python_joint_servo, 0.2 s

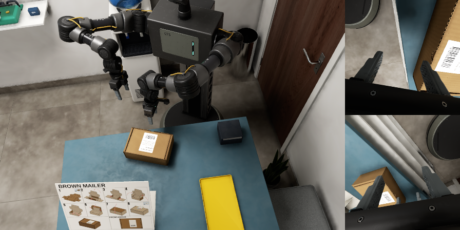R joints 113 43 -105 138 -71 3 94, 414 -228 212, 14 13 -98, -99 -1 -14, 70. L joints 101 -10 -111 99 -68 2 -64, 443 -45 111, 11 1 -99, 98 15 11, 70. Torso joints 799. Base. Camera 1152 493 1489, -46 -27 -84, -40 91 -7
right.servo_j([1.966, 0.749, -1.829, 2.413, -1.244, 0.050, 1.646])
right.gripper.move(0.070)
left.servo_j([1.767, -0.170, -1.936, 1.720, -1.194, 0.032, -1.111])
left.gripper.move(0.070)
torso.move(0.799)
base.move(0.000, 0.000, 0.000)

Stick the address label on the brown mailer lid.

right.servo_j([1.964, 0.749, -1.830, 2.414, -1.244, 0.046, 1.647])
left.servo_j([1.896, -0.158, -1.864, 1.785, -1.220, 0.147, -1.056])
torso.move(0.800)
